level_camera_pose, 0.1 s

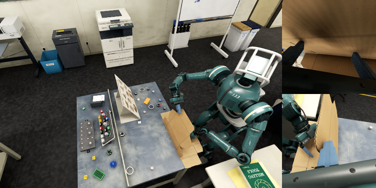R 321 1006 737, 21 60 -77, -83 -30 -46, 0. L 376 1231 668, -72 65 24, -31 0 -95, 110. Base. Camera 2009, 1 73 68, 100 -1 0
R580751434521560423417470454000 L594808417428565524469500405110 B500500500

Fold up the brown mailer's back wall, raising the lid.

R589756437524561424422466448000 L594810417429567523469500405110
